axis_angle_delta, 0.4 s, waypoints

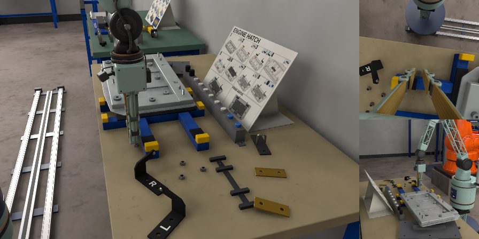R 564 2 48, 0 0 -100, 0 100 0, 28. Camera 468 -842 558, 24 84 -48, 96 -28 0

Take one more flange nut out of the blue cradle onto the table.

position: -0.1 0.1 -2.4
